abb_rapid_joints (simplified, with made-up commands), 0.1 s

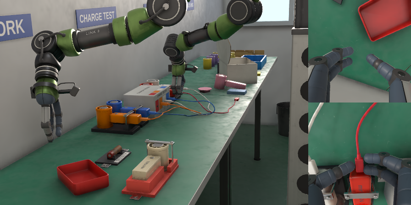R joints 17 0 73 -43 -65 -93, 425 -397 843, 0 -1 -100, -3 100 -1, 14, tips 0 -17 128, 12 16 130, -12 13 129. L joints 14 20 59 -40 -86 -79, 537 409 916, -1 -1 -100, -34 94 0, 24, tips 0 21 146, 12 -20 146, -12 -21 147. Torso joints 835. Base. Camera -115 1325 1263, 35 -91 -24, -94 -35 -5
T_ROB_R: MoveAbsJ [17.0,0.3,72.8,-42.6,-65.0,-92.7], v10, fine, tool0;
T_ROB_R: g_MoveTo 13.9;
T_ROB_R: Set_thumb [0.0,-16.7,127.7];
T_ROB_R: Set_index [11.5,15.6,129.8];
T_ROB_R: Set_middle [-11.5,13.1,129.1];
T_ROB_L: MoveAbsJ [14.3,20.4,59.4,-39.7,-86.2,-79.5], v10, fine, tool0;
T_ROB_L: g_MoveTo 24.5;
T_ROB_L: Set_thumb [0.0,21.4,145.5];
T_ROB_L: Set_index [11.5,-19.8,146.4];
T_ROB_L: Set_middle [-11.5,-20.6,146.5];
Set_torso [834.8];
Set_base [0.0,0.0,0.0];

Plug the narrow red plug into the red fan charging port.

T_ROB_R: MoveAbsJ [17.0,-0.4,74.4,-42.2,-65.7,-93.4], v80, fine, tool0;
T_ROB_R: g_MoveTo 24.0;
T_ROB_R: Set_thumb [0.0,-20.7,128.6];
T_ROB_R: Set_index [11.5,19.5,130.7];
T_ROB_R: Set_middle [-11.5,22.1,130.1];
T_ROB_L: MoveAbsJ [14.4,20.2,59.7,-39.6,-86.2,-79.6], v20, fine, tool0;
T_ROB_L: Set_thumb [0.0,20.6,145.5];
T_ROB_L: Set_index [11.5,-19.3,147.1];
T_ROB_L: Set_middle [-11.5,-20.4,146.6];
